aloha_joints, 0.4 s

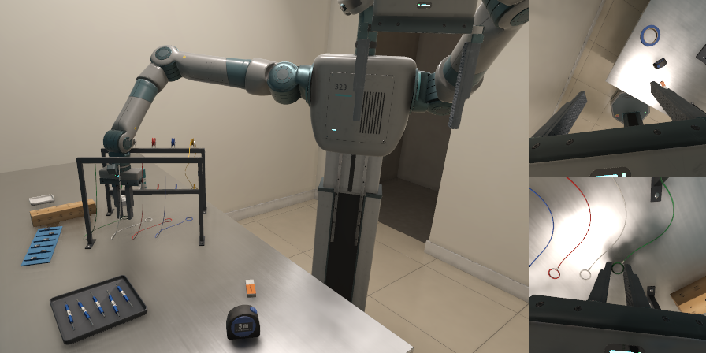R joints 35 101 -79 95 -83 46 -17, 291 -733 30, 0 0 -100, 17 -99 0, 24. L joints 125 8 -116 52 -51 97 -141, 710 76 513, 0 0 -100, 0 -100 0, 128. Torso joints 815. Base. Camera 1322 16 617, -91 -23 -34, -26 97 3
[2.176, 0.134, -2.017, 0.908, -0.896, 1.691, -2.463, 1.00, 0.609, 1.755, -1.379, 1.660, -1.452, 0.802, -0.290, 0.19, 0.815, 0.000, 0.000, 0.000]

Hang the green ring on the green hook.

[2.176, 0.134, -2.017, 0.908, -0.896, 1.691, -2.463, 1.00, 0.650, 1.899, -1.243, 1.745, -1.375, 0.979, -0.330, 0.15, 0.815, 0.000, 0.000, 0.000]
